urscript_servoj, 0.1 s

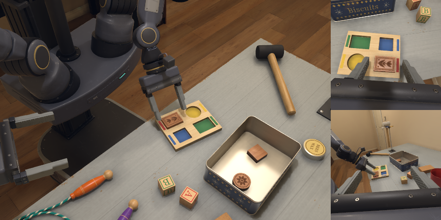R joints 64 17 17 92 56 95 61, 415 -371 242, 47 87 -14, 87 -49 -8, 110. L joints -25 36 12 118 78 -27 98, 465 -39 54, 58 -27 -77, -42 -91 0, 74. Torso joints 377. Camera 814 -539 762, -39 53 -76, 81 59 0
servoj([1.1204, 0.3018, 0.2955, 1.6058, 0.9810, 1.6526, 1.0628]) # right
rq_move(0) # right
servoj([-0.4328, 0.6356, 0.2083, 2.0680, 1.3556, -0.4642, 1.7056]) # left
rq_move(83) # left
set_torso([0.377])

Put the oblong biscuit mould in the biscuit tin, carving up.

servoj([-0.4140, 0.6904, 0.2089, 2.0572, 1.2469, -0.4733, 1.7967]) # left
